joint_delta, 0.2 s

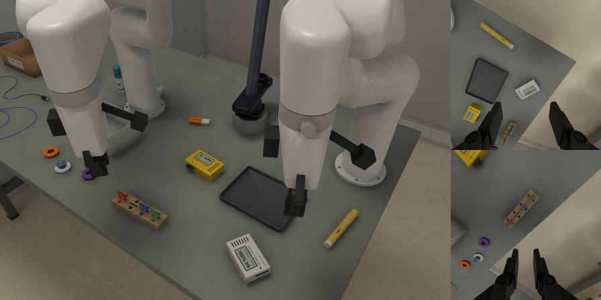R joints 1 -3 24 126 1 57 -100, 457 -135 191, 0 0 -100, 82 57 0, 23. L joints -41 -34 49 138 27 69 99, 402 235 222, -1 0 -100, 95 30 -1, 70. Camera 826 313 679, -68 -32 -66, -42 91 -1

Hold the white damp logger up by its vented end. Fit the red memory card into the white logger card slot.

R495461506590524446724493 L558589550527476387312500
